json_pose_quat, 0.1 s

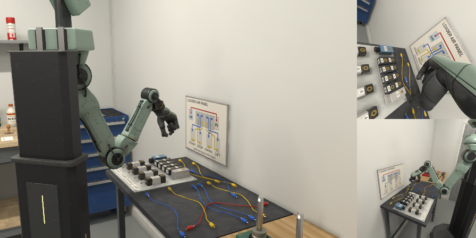R 487 -290 222, -6 -25 -97, 98 -21 0, 12, tips 22 34 129, 24 78 130, 8 53 89, -14 48 80. Base. Camera -1187 -768 651, 95 24 -19, 25 -97 0
{"arm": {"position": [0.487, -0.290, 0.222], "rotation": [0.080, 0.772, 0.623, -0.100], "gripper": 0.012, "thumb": [0.022, 0.034, 0.129], "index": [0.024, 0.078, 0.130], "middle": [0.008, 0.053, 0.089], "ring": [-0.014, 0.048, 0.080]}, "base": [0.000, 0.000, 0.000]}

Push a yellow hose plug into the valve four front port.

{"arm": {"position": [0.487, -0.290, 0.200], "rotation": [0.081, 0.772, 0.622, -0.100], "index": [0.024, 0.079, 0.130], "ring": [-0.013, 0.049, 0.080]}}
